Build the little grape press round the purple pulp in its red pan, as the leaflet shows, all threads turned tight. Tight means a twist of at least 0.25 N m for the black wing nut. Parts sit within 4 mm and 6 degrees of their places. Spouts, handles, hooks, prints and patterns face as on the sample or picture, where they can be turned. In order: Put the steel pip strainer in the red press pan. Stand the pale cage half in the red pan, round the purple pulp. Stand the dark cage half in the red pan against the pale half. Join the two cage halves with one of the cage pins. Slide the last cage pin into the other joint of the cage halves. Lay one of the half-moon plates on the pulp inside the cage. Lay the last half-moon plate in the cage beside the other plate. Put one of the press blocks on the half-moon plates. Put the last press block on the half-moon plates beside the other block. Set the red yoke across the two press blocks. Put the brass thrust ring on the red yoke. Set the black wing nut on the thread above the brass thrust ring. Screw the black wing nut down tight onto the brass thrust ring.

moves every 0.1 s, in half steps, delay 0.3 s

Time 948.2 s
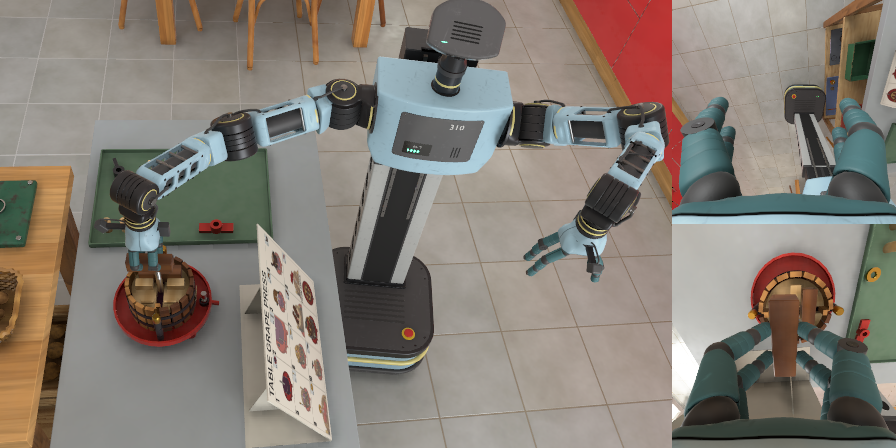C552 R430797445500600500495500600023t518481630i519520630m481520630r481482631e470762508 L642760433500600500400500504112t519566631i519434631m481434631r481566631e683719497

R503582508
R503564508
R504544505
R500526506i500481493m500482493
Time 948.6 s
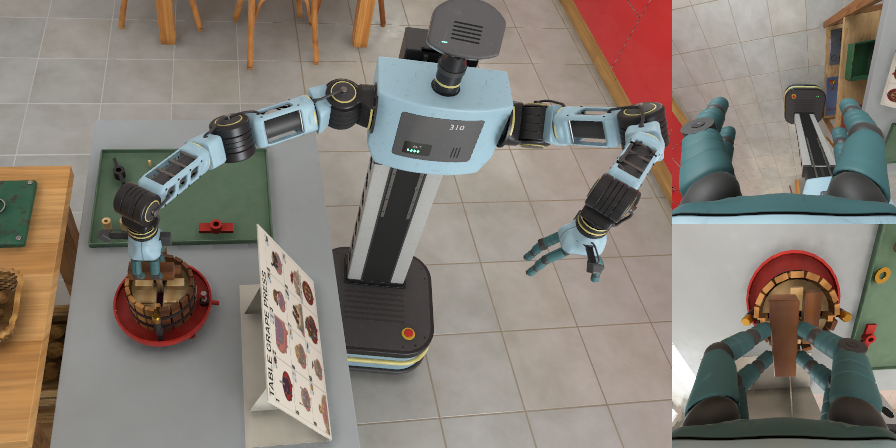C552 R430806446500600500494500600023t518481630i519520630m481520630r481482631e469766511 L642760433500600500400500504112t519566631i519434631m481434631r481566631e683719497

R499512504
hold
hold
hold
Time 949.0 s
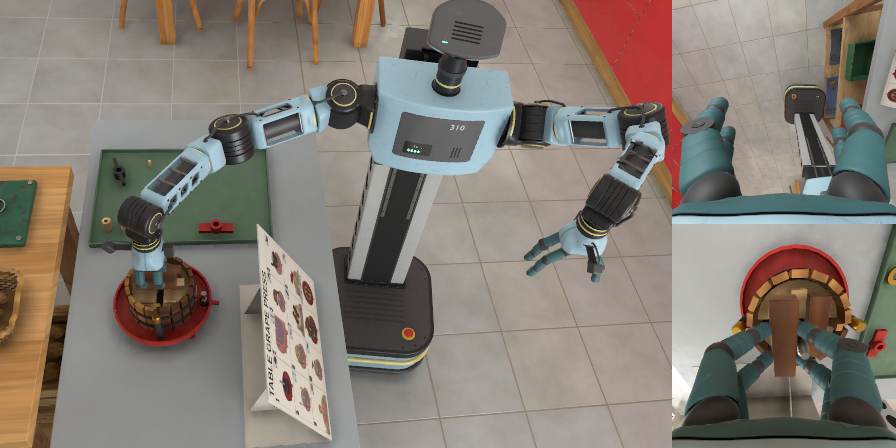C552 R431815446500600500494500600023t518481631i519520630m481520630r481481631e468769513 L642760433500600500400500503112t519566631i519434631m481434631r481566631e683719497

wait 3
R507508502500498500500
R512518498500496500500
R512528498
R509530497
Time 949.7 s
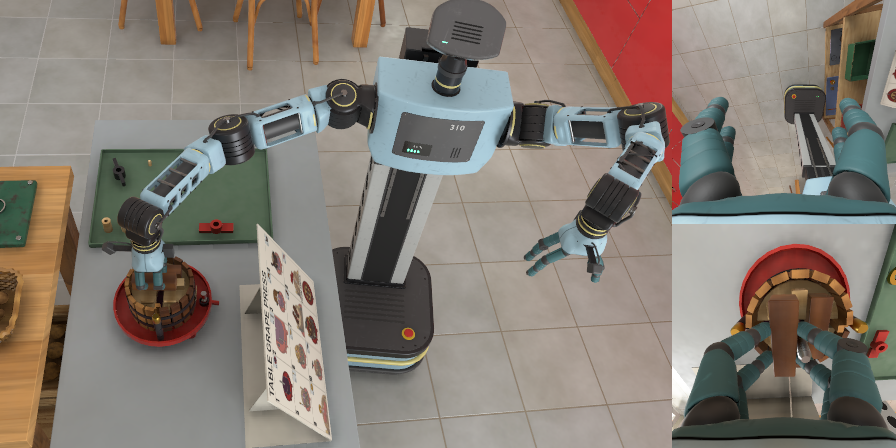C552 R431816446500600500494500600023t518481631i519520630m481520630r481481631e468769513 L642760433500600500400500504112t519566631i519434631m481434631r481566631e683719497

R506528500
R504526501
R503528503
R503532503
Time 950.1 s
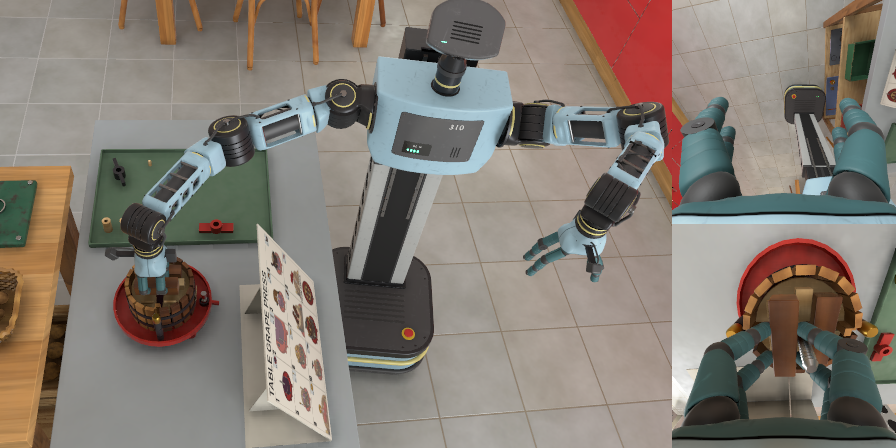C552 R432821445500600500493500600022t518481631i519519630m481520630r481481631e468770513 L642760433500600500400500504112t519566631i519434631m481434631r481566631e683719497

R501528504i500484494m500484495
R499522504t500514495
hold
hold
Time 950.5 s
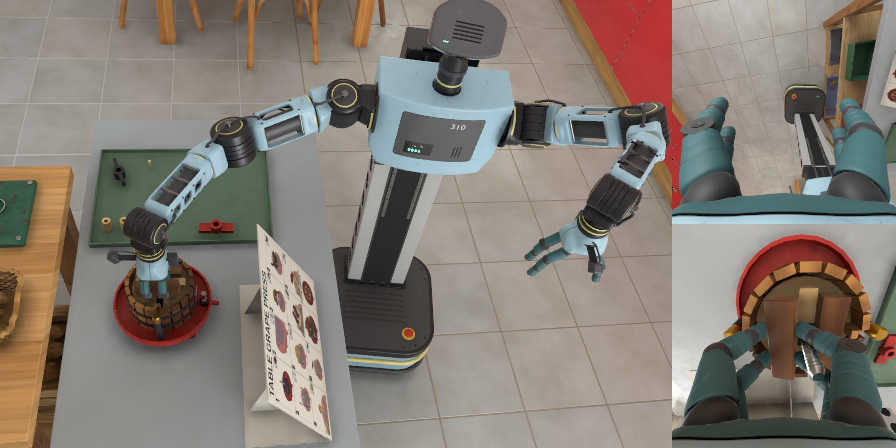C552 R432823445500600500492500600023t518478631i519517629m481518629r481479631e469771512 L643760433500600500400500503112t519566631i519434631m481434631r481566631e683719497

hold
R499508504
R499498504
R499486504
R499474504m500483494
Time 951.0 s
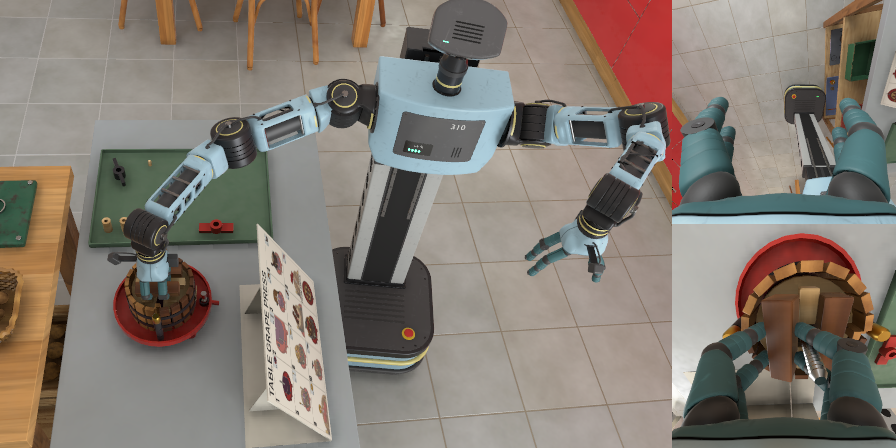C552 R432824445500600500492500600023t518478631i519517629m481518629r481479632e469771512 L643760433500600500400500503112t519566631i519434631m481434631r481566631e683719497

R499468504i500483494
R501466504i500481492m500480492r500520492
R503474503
hold
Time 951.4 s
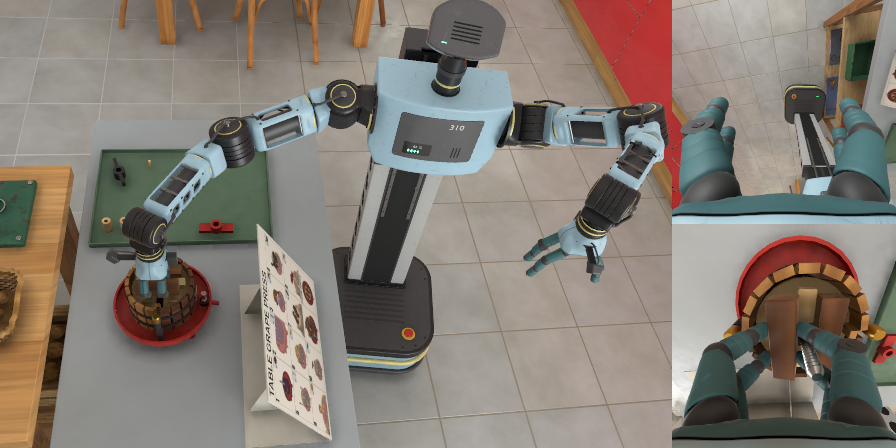C552 R432822445500600500493500600023t518480630i519519630m481520630r481481631e468771513 L642760433500600500400500504112t519566631i519434631m481434631r481566631e683719497

R503492503
hold
hold
Rt500512497i500480492
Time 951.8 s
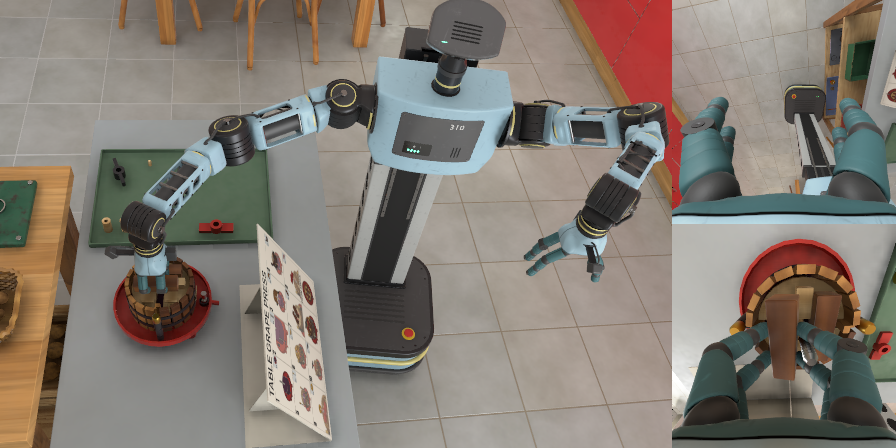C552 R432818445500600500492500600023t518480630i519519630m481520630r481481631e468770513 L642760433500600500400500504112t519566631i519434631m481434631r481566631e683719497

hold
hold
R505508502500502500500
R506518504
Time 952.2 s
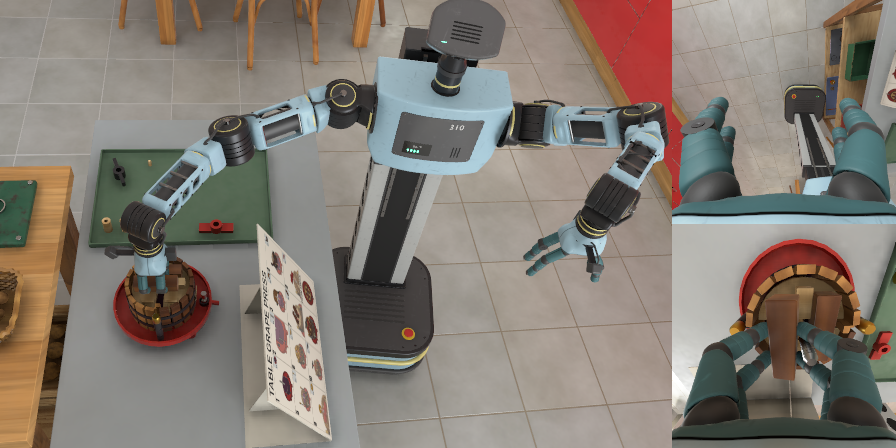C552 R432818445501600500492500600023t518480631i519519630m481520630r481481631e468770513 L642760433500600500400500504112t519566631i519434631m481434631r481566631e683719497

R506526504501504502500
R503530503
R503530503
R503526503
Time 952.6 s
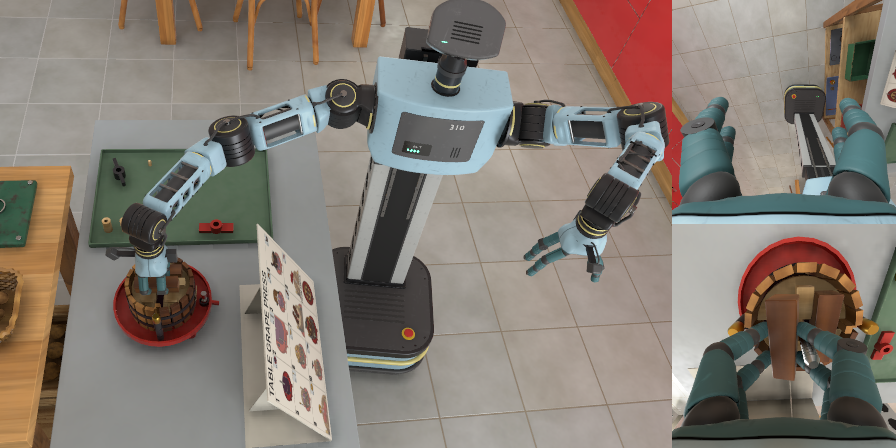C552 R432820445500600500493500600023t518480631i519519630m481520630r481481631e468770513 L642760433500600500400500503112t519566631i519434631m481434631r481566631e683719497

R503520503i500482493m500481493r500519493
hold
Rt500514495i500484495m500483495r500522492
hold
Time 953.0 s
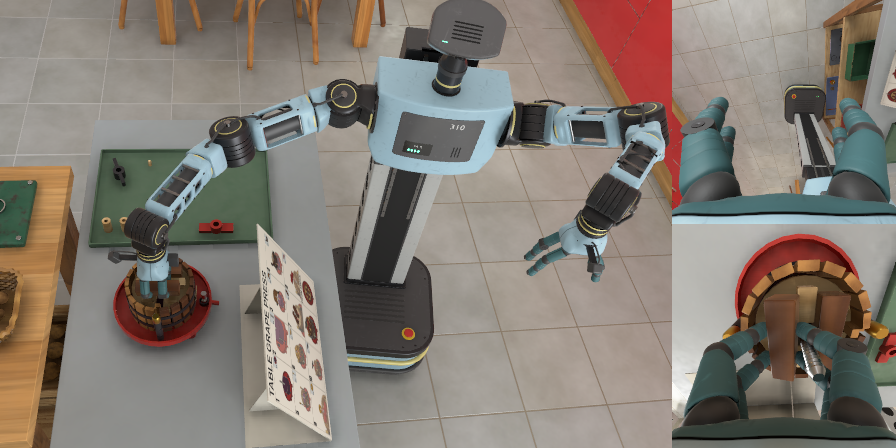C552 R432823445499600500494500600023t519479631i519518629m481518629r481479631e468771513 L643760434500600500400500503112t519566631i519434631m481434631r481566631e683719497

hold
R501508504
R501498504
R501484504
R501472504
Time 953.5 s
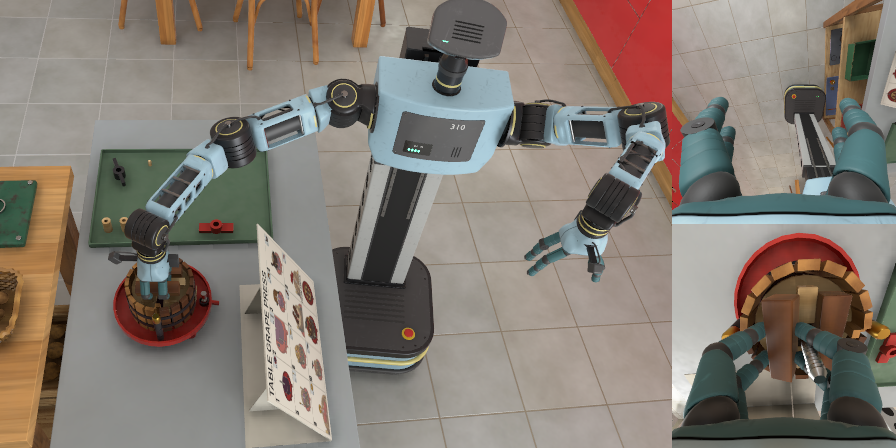C552 R432824445499600501494499600023t519478631i519517629m481518630r481479632e469771512 L643760433500600500400500504112t519566631i519434631m481434631r481566631e683719497

R501466504i500482494m500481493
R501466504t500512496i500480492m500479491r500519492
R503476503
R503486503
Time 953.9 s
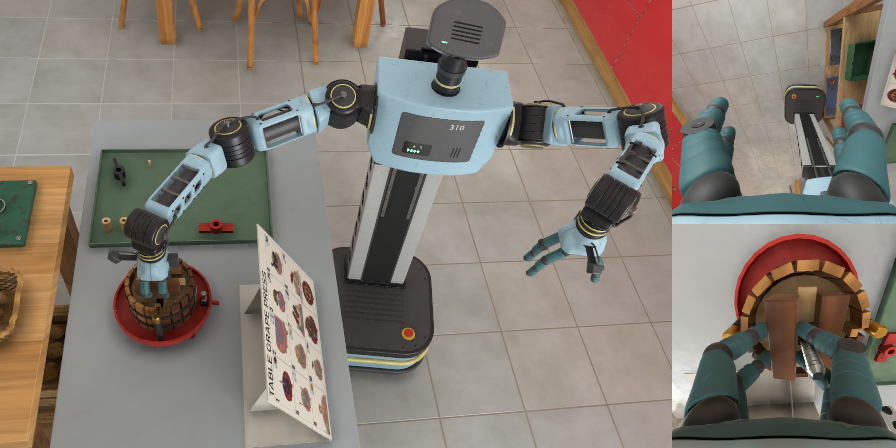C552 R432822445500600501494499600023t519480630i519520630m481520631r481481631e468771513 L642760433500600500400500504112t519566631i519434631m481434631r481566631e683719497

hold
hold
hold
hold
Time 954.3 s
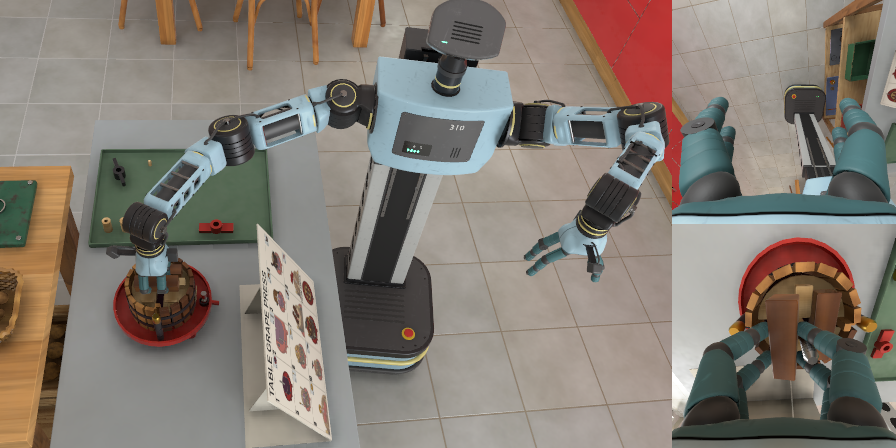C552 R432818445500600500494500600023t519480630i519520631m481520631r481481631e468770513 L642760433500600500400500503112t519566631i519434631m481434631r481566631e683719497

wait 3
R503508503499500498500
R503518503
R503526503t500511497i500479491r500518493
R501528504
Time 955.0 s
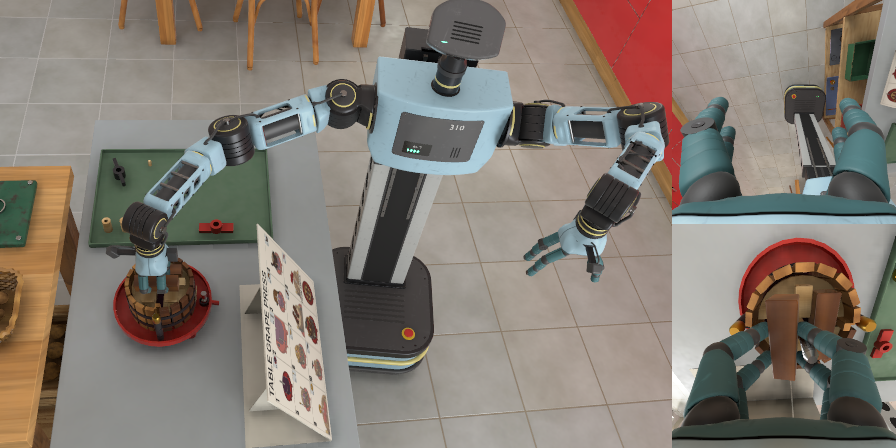C552 R432818445500600500494500600023t519480630i519520631m481520631r481481631e468770513 L642760433500600500400500504112t519566631i519434631m481434631r481566631e683719497

R501528504
R503526503
R503518503i500481492
hold
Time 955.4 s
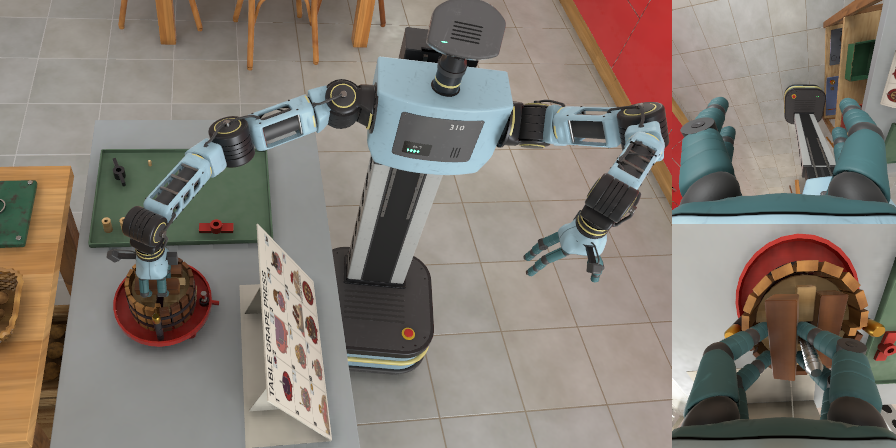C552 R432823445501600500494500600023t519480631i519519630m481520631r481481631e468771513 L642760433500600500400500504112t519566631i519434631m481434631r481566631e683719497

Rt500514495m500482493r500521492
hold
Ri500485494m500484494
hold
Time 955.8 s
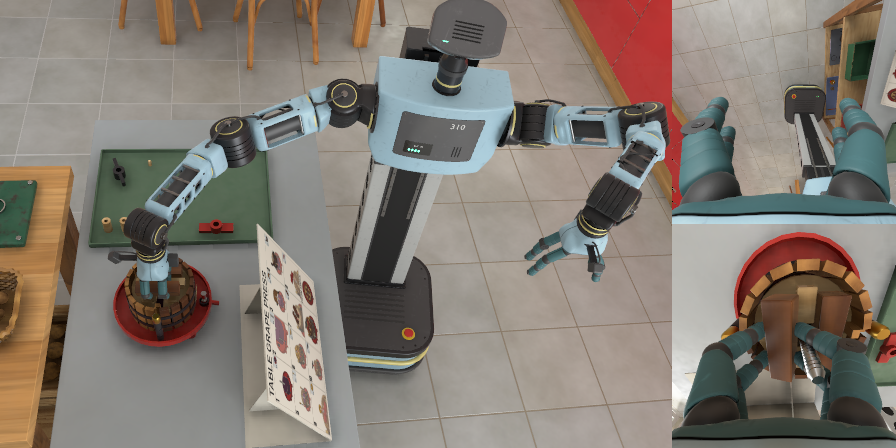C552 R432824445500600500494500600023t519478631i519517629m481518629r481478632e468771513 L642760434500600500400500504112t519566631i519434631m481434631r481566631e683719497

R501508502
R501502502
R501490502
R501476502
R503466501
R503462503t500513496i500482493m500482493
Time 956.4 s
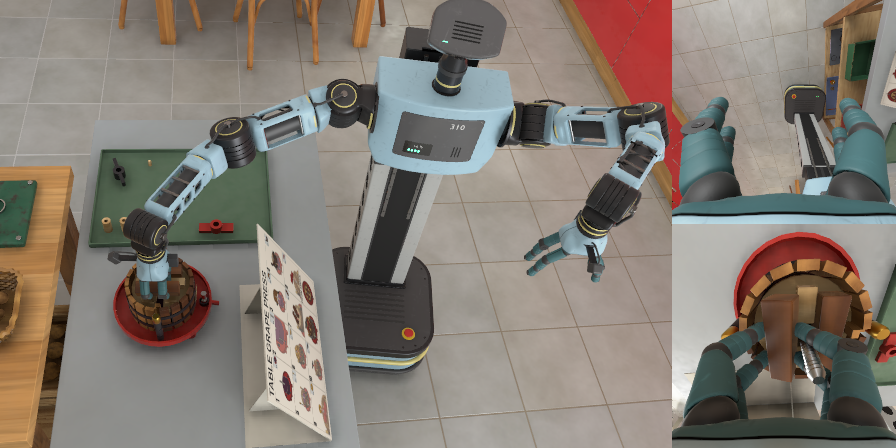C552 R432823445501600501494499600023t519478631i519517629m481518629r481479631e469771512 L642760433500600500400500504112t519566631i519434631m481434631r481566631e683719497

R504468505
R503480503498500501500
hold
hold
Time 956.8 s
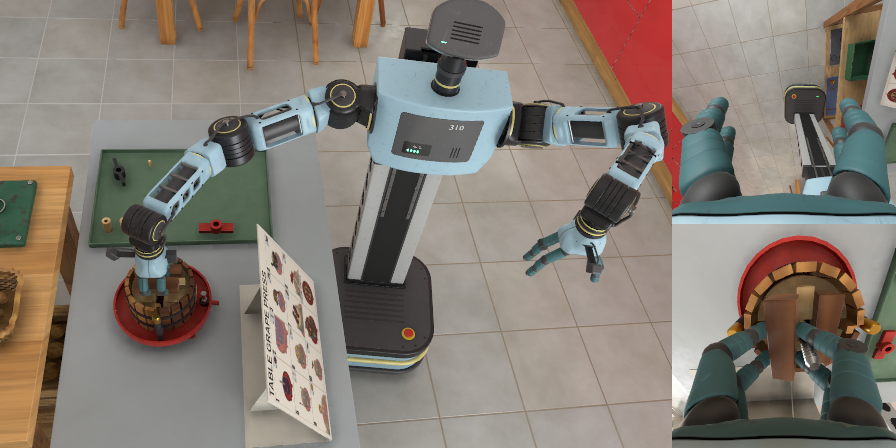C552 R432819445501600500494500600023t519479631i519518629m481519630r481480631e468770513 L642760433500600500400500504112t519566631i519434631m481434631r481566631e683719497

hold
hold
hold
hold
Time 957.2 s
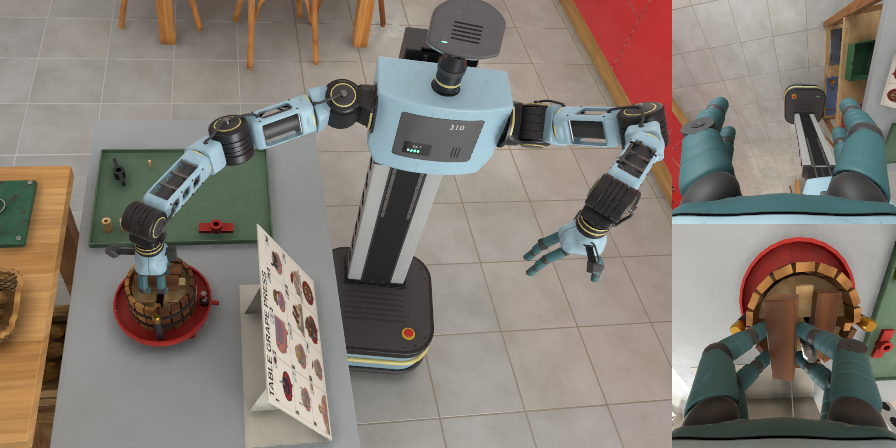C552 R432818445501600500494500600023t519479631i519518629m481519630r481480631e468770513 L642760433500600500400500504112t519566631i519434631m481434631r481566631e683719497

hold
R503506503500498500500
R503514503
R503520503
R503522503
R503524503501500502500
R503524503m500481492r500520493
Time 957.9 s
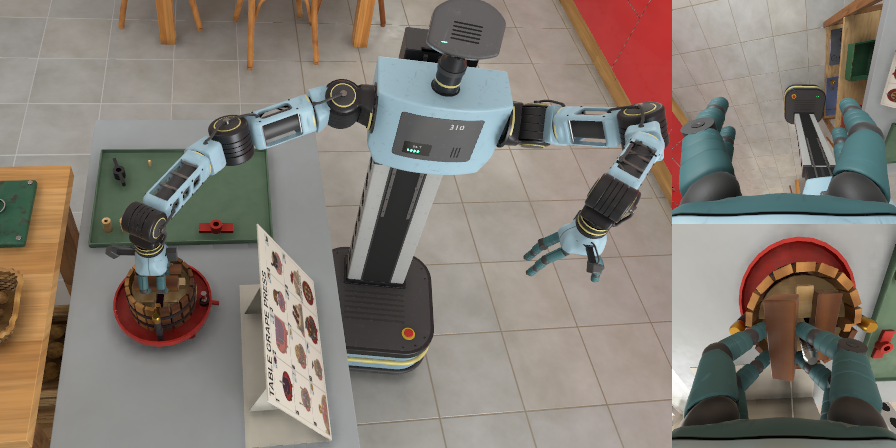C552 R432819445501600500494500600023t519479631i519518629m481519630r481480631e468770513 L642760433500600500400500504112t519566631i519434631m481434631r481566631e683719497

R503522503
R503518503
R503516503
hold
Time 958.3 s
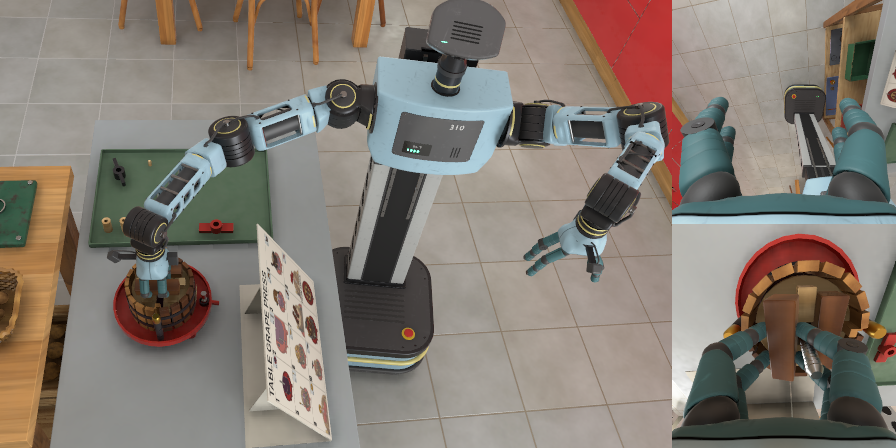C552 R432823445500600500494500600023t519479631i519518629m481519630r481480631e468771513 L642760433500600500400500504112t519566631i519434631m481434631r481566631e683719497

R501514502
hold
Ri500484495m500484494r500522492
hold
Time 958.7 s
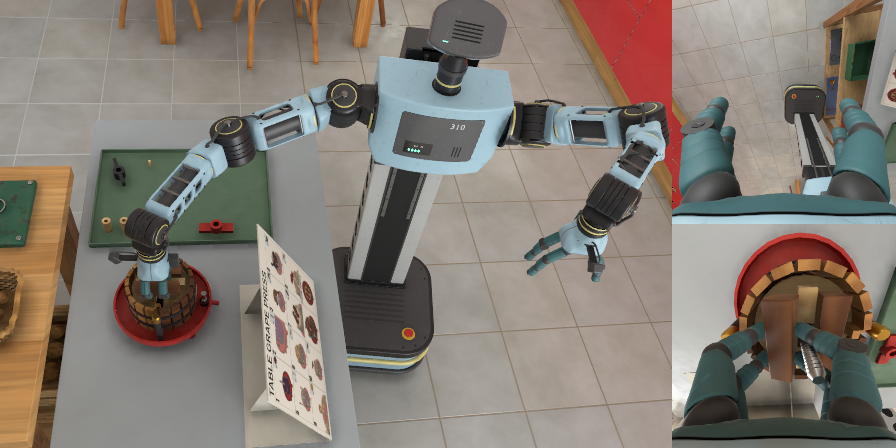C552 R432824445500600500494500600023t519478631i519517628m481517629r481479632e468772513 L642760434500600500400500503112t519566631i519434631m481434631r481566631e683719497

R501508502
R501500502
R501490502
R501476502
R501466502
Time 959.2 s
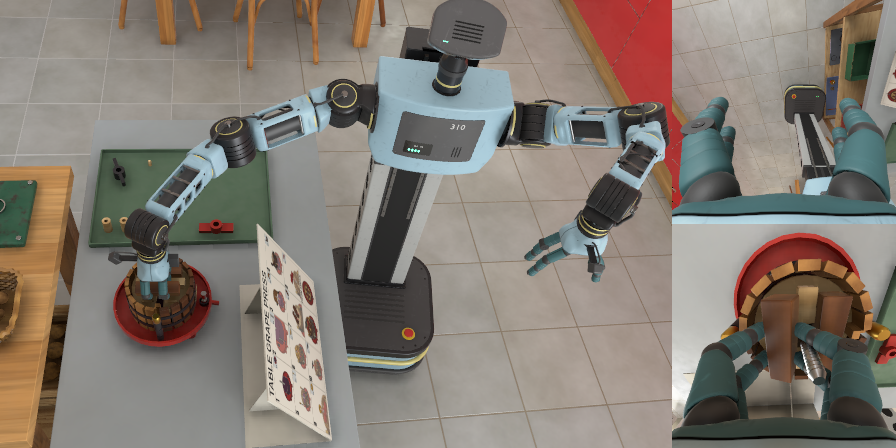C552 R432824445500600500494500600023t519478631i519517629m481518629r481478632e468772513 L643760433500600500400500503112t519566631i519434631m481434631r481566631e683719497

R503460503i500482492m500481493
R504468505
hold
R503490503
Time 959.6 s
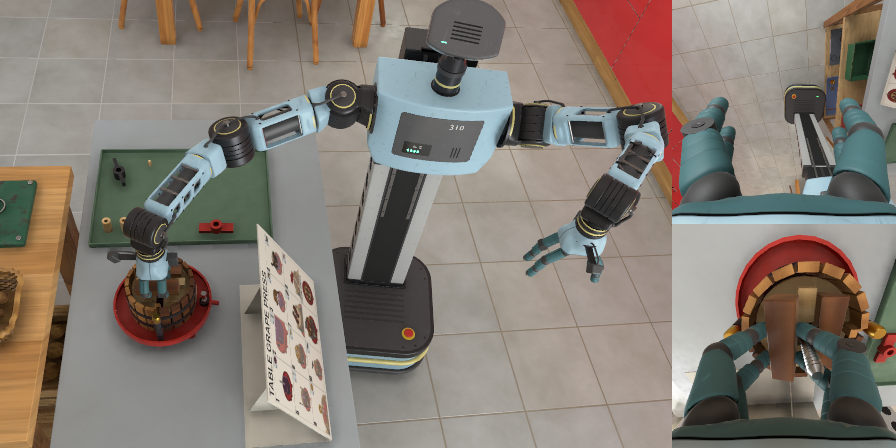C552 R432822445500600500494500600023t519479631i519518630m481519630r481480632e468771513 L642760433500600500400500504112t519566631i519434631m481434631r481566631e683719497

hold
hold
hold
hold
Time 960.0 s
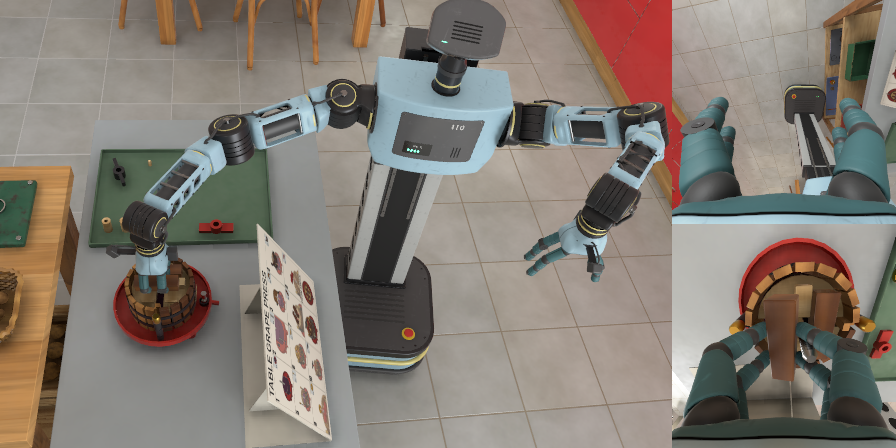C552 R432818445500600500494500600023t519479631i519518630m481519630r481480632e468770513 L642760433500600500400500504112t519566631i519434631m481434631r481566631e683719497

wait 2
R503478501
R503456501
R503420503
R507396508
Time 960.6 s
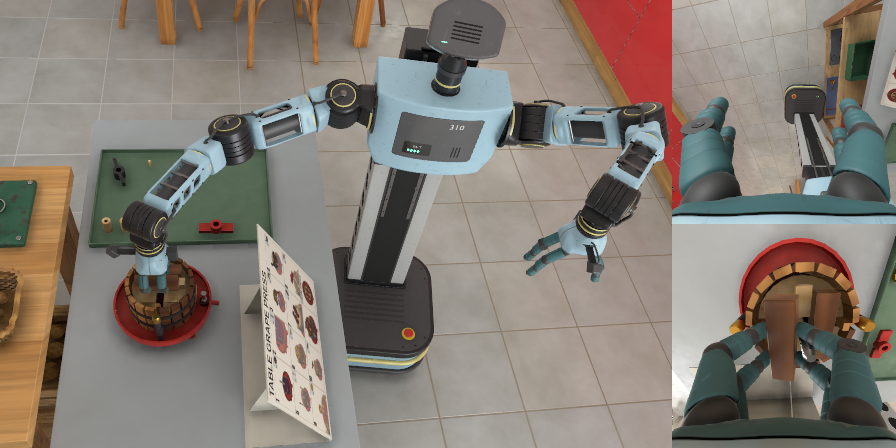C552 R432818445500600500494500600023t519479631i519518630m481519630r481480632e468770513 L642760433500600500400500503112t519566631i519434631m481434631r481566631e683719497

R525400534496500499500
R546424562491500499500
R565464594487500498500
R581498613485498499500
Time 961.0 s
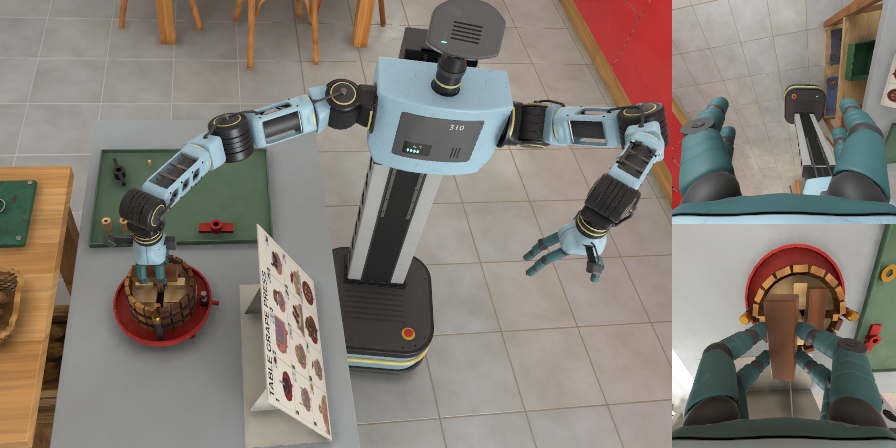C552 R432806445500600500494500600023t519479631i519518630m481519630r481480632e468767512 L642760433500600500400500504112t519566631i519434631m481434631r481566631e683719497

R590526623486498496500
R596544625487500494500e505416674
R593566618487500494500e522424651
R586584610489500493500
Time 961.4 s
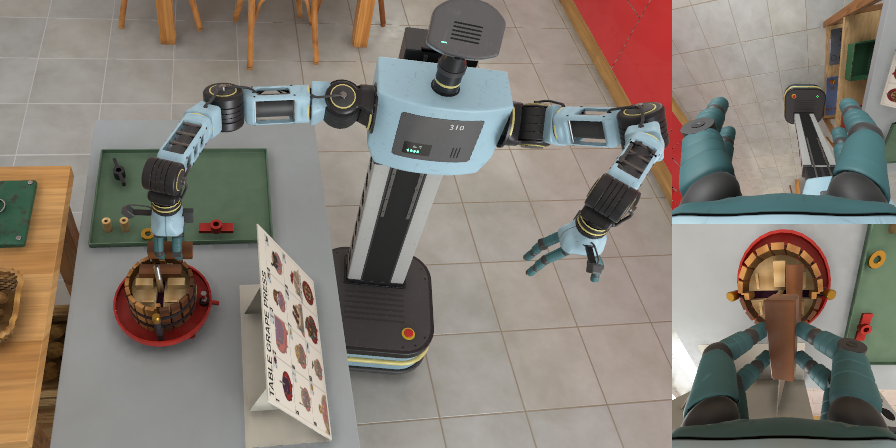C552 R442800458498600492493508599023t519479631i519518630m481519630r481480632e462763532 L642759433500600500400500504112t519566631i519434631m481434631r481566631e683719497

R573606593489500493500
R560622578491502493500
R544636559492502494500
R532640542t500512497i500481492m500480492
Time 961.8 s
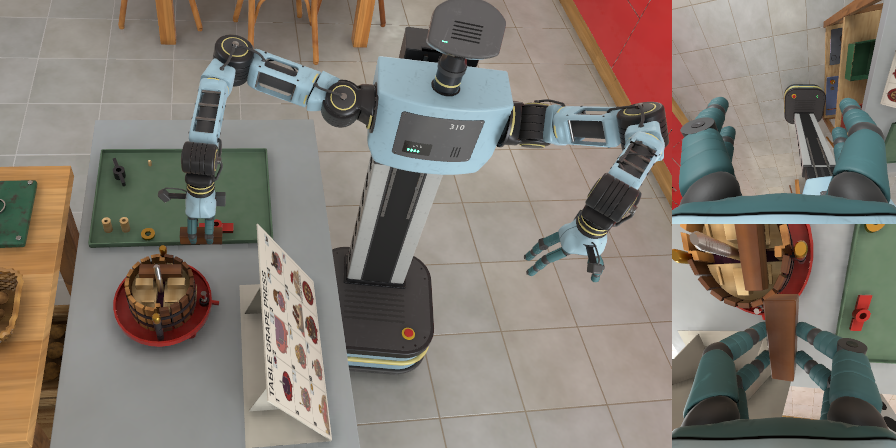C552 R457813477500599484493516598023t519479631i519518630m481519630r481480632e465748562 L642760433500600500400500503112t519566631i519434631m481434631r481566631e683719497

R520638527
R512626515
R507600508
R504570505
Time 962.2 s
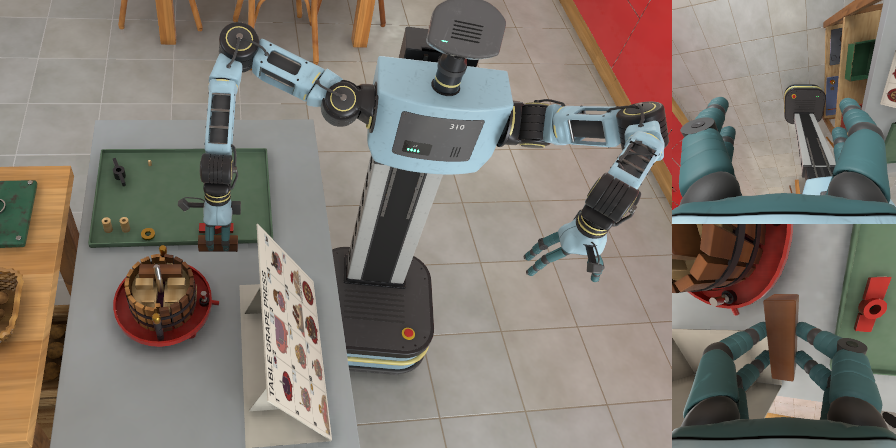C552 R462832484501598481494519598023t519479631i519518630m481519630r481480632e467746565 L642760433500600500400500503112t519566631i519434631m481434631r481566631e683719497

R504538505
R501516504
Re499510503
hold
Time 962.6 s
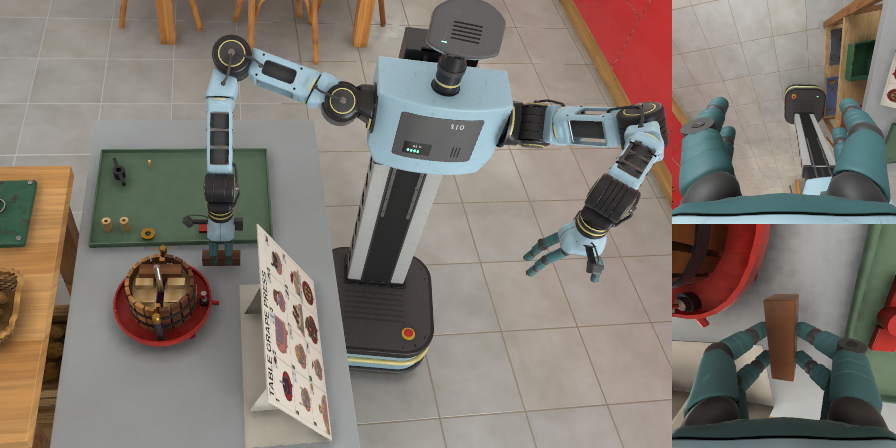C552 R463849485502598481494520598023t519479631i519518630m481519630r481480632e464750558 L642760433500600500400500504112t519566631i519434631m481434631r481566631e683719497

hold
R503498501
hold
R503504501
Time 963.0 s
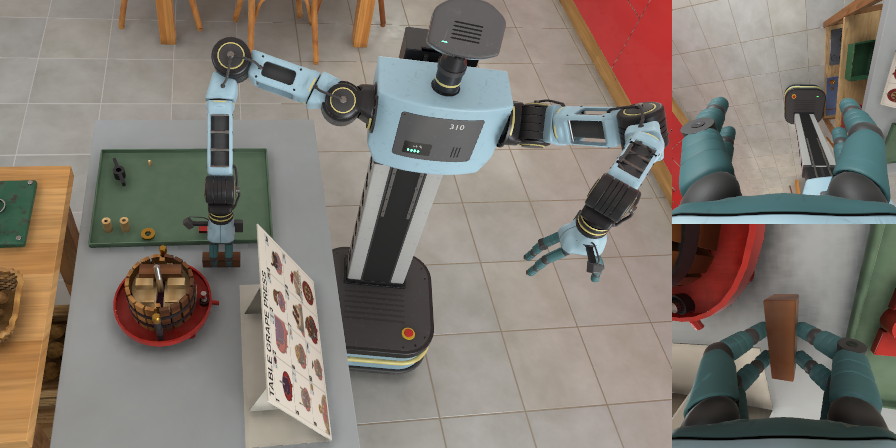C552 R463849485502598480494520598023t519479631i519518630m481519630r481480632e464751559 L642760433500600500400500503112t519566631i519434631m481434631r481566631e683719497

R503512501
R503522501
R501528502
R501528502
R503522501
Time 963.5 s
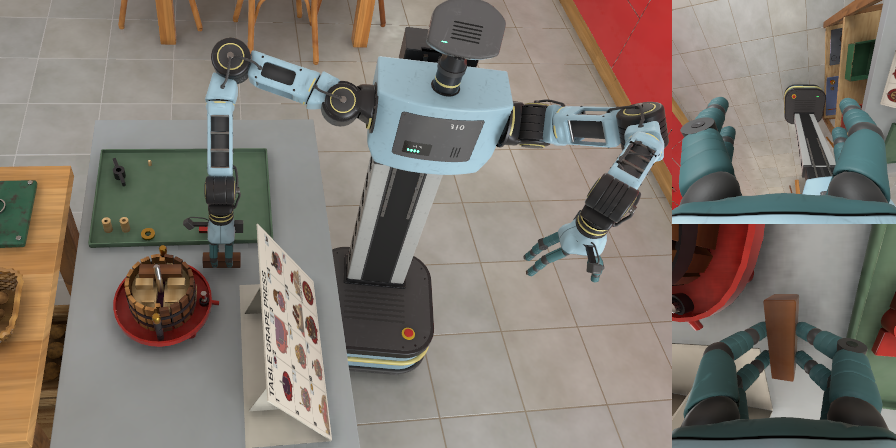C552 R463850485502598481494520598023t519479631i519518630m481519630r481480632e464751558 L642760433500600500400500504112t519566631i519434631m481434631r481566631e683719497

R503514501
R503506501
hold
hold
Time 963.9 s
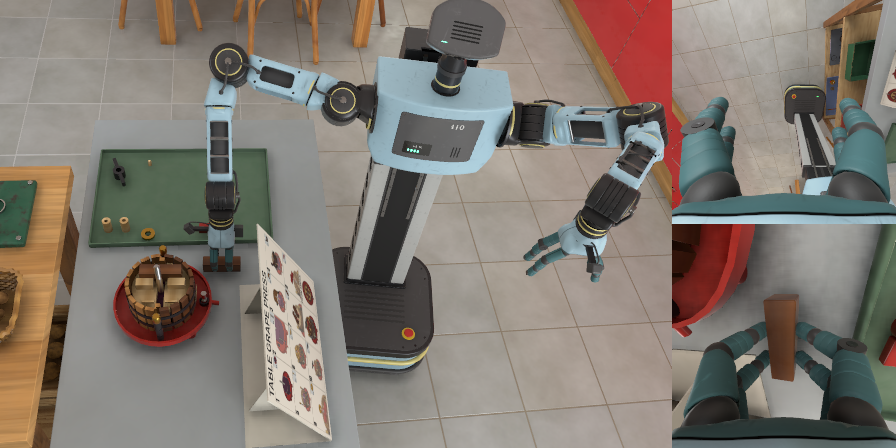C552 R463855485502598481494519598023t519479631i519518630m481519630r481480632e463753556 L642760433500600500400500504112t519566631i519434631m481434631r481566631e683719497

hold
R501498502t500506498i500490496m500490496r500510497
Rt500499500i500499500m500501500r500501500
Rt500498500i500502500m500502500r500498500
Rt500496500i500504500m500504500r500496500
Rt500492500i500508500m500508500r500490499
Ri500509501m500508501
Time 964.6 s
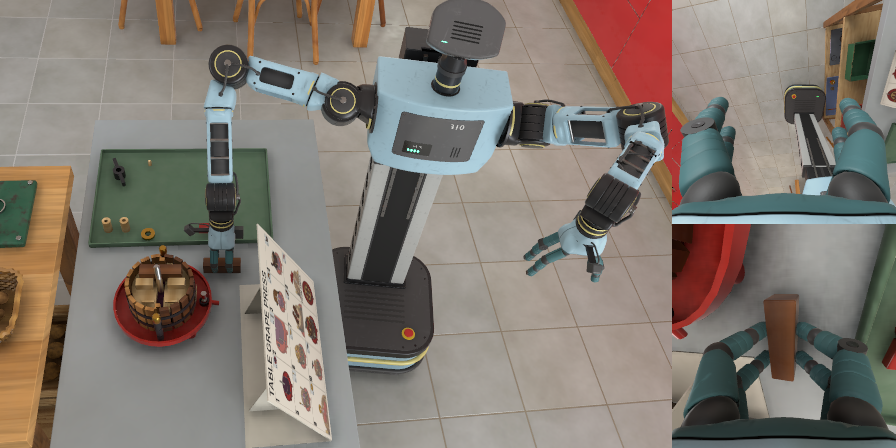C552 R463856485502598481494520598025t519478631i519519630m481521630r481479632e463753555 L642760433500600500400500503112t519566631i519434631m481434631r481566631e683719497

Rt500496500i500506501m500505501r500495499
hold
hold
hold
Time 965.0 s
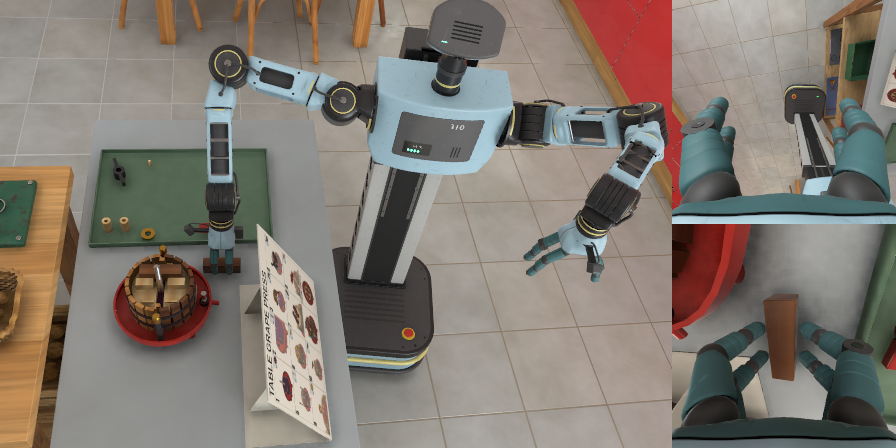C552 R463856485502598481494520598040t519471631i519527630m481528631r481471631e463753555 L642760433500600500400500504112t519566631i519434631m481434631r481566631e683719497

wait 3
R503498501503498501500
R503496501507498502500
R500496500509498501500
R500494500511500502500
R500494500511500502500
R502494499511498502500
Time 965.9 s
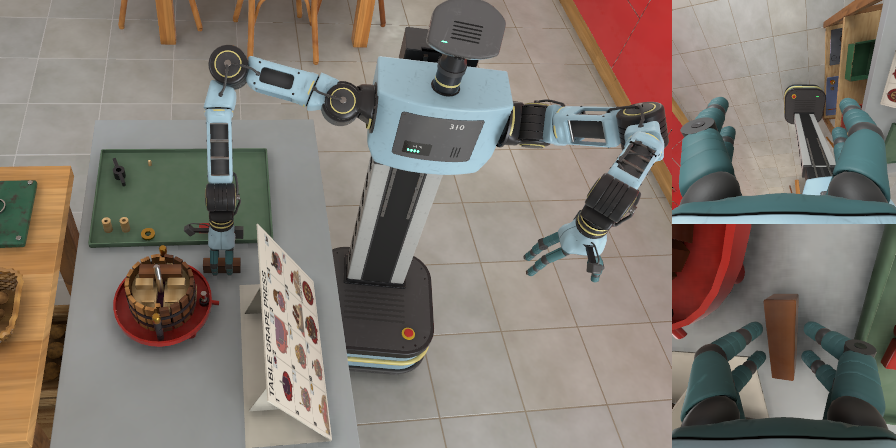C552 R463856485502598482493518598042t519470631i519528631m481529631r481471631e463754555 L642760433500600500400500504112t519566631i519434631m481434631r481566631e683719497

R502494499513498502500
R502494499513498502500
R500492500513500502500
R500494500511500500500
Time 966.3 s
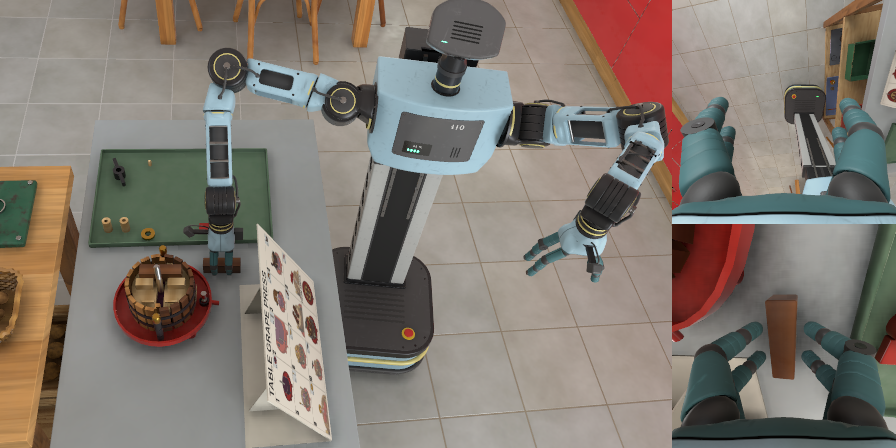C552 R463855485501599489492511599042t519470631i519528631m481529631r481471631e462755553 L642760433500600500400500504112t519566631i519434631m481434631r481566631e683719497

R500494500511498500500
R500494500509498501500
R502496499507498502500
hold
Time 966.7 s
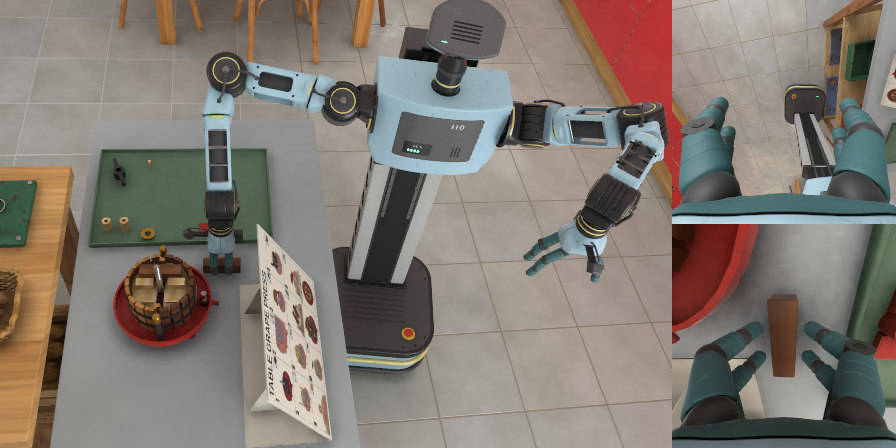C552 R463854485500600496492504600042t519470631i519528631m481529631r481471631e462756551 L642760433500600500400500504112t519566631i519434631m481434631r481566631e683719497

hold
hold
hold
hold
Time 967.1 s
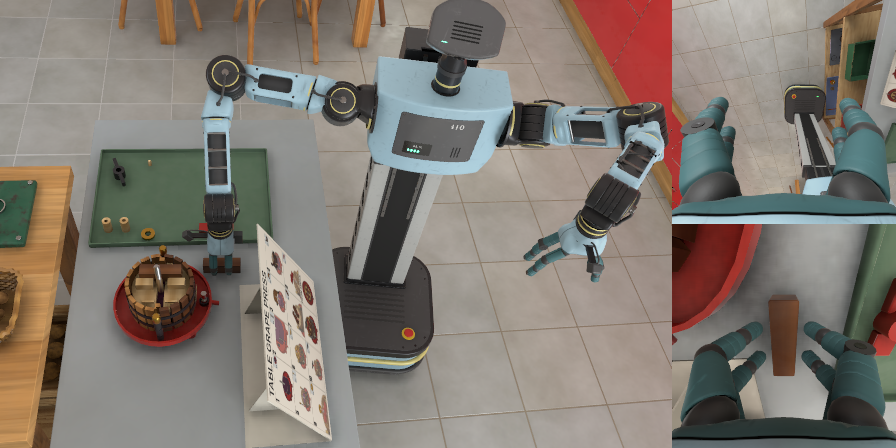C552 R463854485500600500491500600042t519470631i519528631m481529631r481471631e462757549 L642760433500600500400500504112t519566631i519434631m481434631r481566631e683719497

hold
R499500503
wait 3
Rt500505500i500495500m500495500r500505500
hold
Rt500505500m500495500
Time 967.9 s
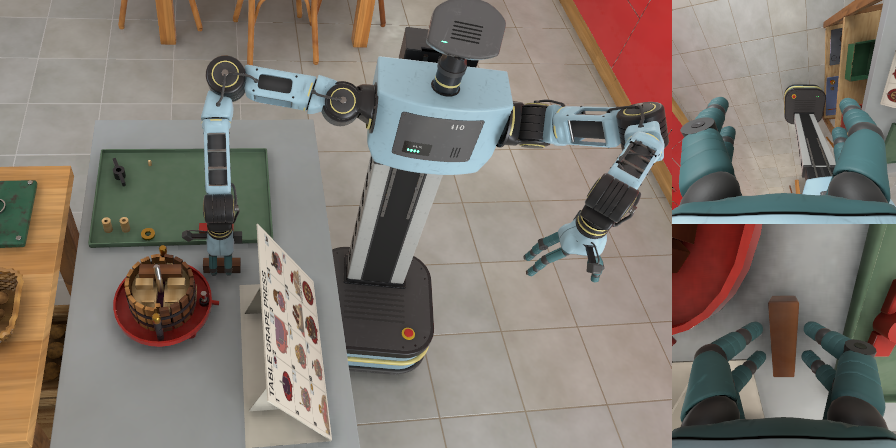C552 R463854485500600500491500600042t519470631i519528631m481529631r481471631e462757549 L642760433500600500400500504112t519566631i519434631m481434631r481566631e683719497

Rt500506500i500496500m500495500r500505500
Rt500506500i500496500m500495500r500504500
Rt500506500i500496500m500495500r500504500
Rt500506500i500496500m500495500r500504500
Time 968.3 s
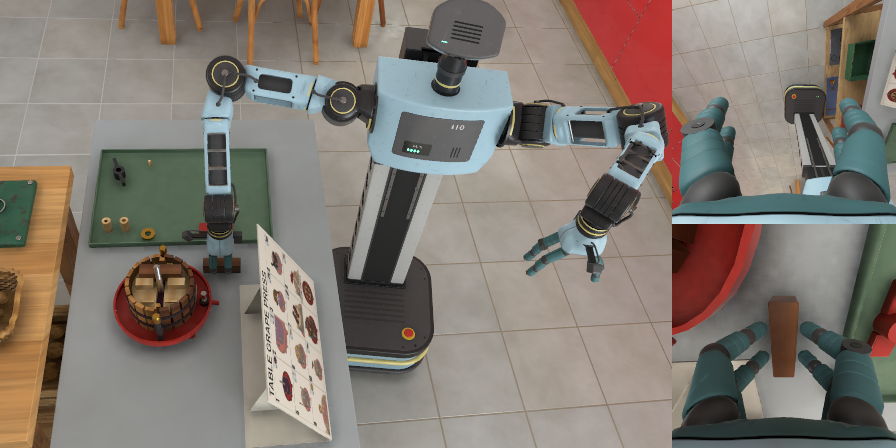C552 R463854485500600500491500600031t519476631i519524631m481523631r481476631e462757549 L642760433500600500400500504112t519566631i519434631m481434631r481566631e683719497

Rt500500499i500501500m500499500r500504500
Rt500504499i500495499m500495499r500504499
Rt500509497i500487496m500487496r500511497
Rt500514495i500480493m500480492r500518493
